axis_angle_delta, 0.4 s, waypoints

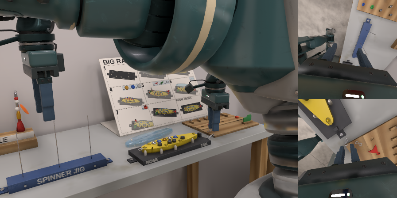R 379 -218 39, 1 1 -100, 94 -33 0, 19. L 323 316 201, 0 0 -100, 100 0 0, 63. Base. Camera -233 405 341, 83 -50 -23, -52 -85 -3

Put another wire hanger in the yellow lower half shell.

right position: -0.2 0.4 -0.5; rotation: -0.08 0.05 -1.00 2.1
left position: 0.0 0.0 0.0
base: 0.0 0.0 0.0
